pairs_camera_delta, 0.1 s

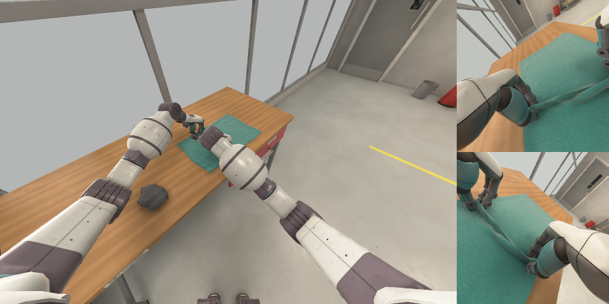R -29 8 844, 0 66 75, 47 -66 58, 9, tips 21 41 154, 30 70 155, 6 71 154. L -186 -109 947, 1 66 76, -63 59 -51, 6, tips 21 -42 154, 30 -67 155, 6 -69 154. Base. Head 0 49. Camera 1500, 0 -66 -75

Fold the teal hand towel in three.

R: position x=+0 y=+4 z=+4 rotation rx=-0.3 ry=+0.1 rz=-0.1 grip=-9 thumb thumb_x=+0 thumb_y=+7 thumb_z=-1 index index_x=+0 index_y=-7 index_z=-1 middle middle_x=+0 middle_y=-5 middle_z=+0 | L: position x=-1 y=+4 z=+4 rotation rx=-0.1 ry=+0.0 rz=+0.0 grip=-6 thumb thumb_x=+0 thumb_y=-6 thumb_z=+0 index index_x=+0 index_y=+6 index_z=+0 middle middle_x=+0 middle_y=+5 middle_z=+0 | base forward=+0 left=+0 turn_left=+0.0
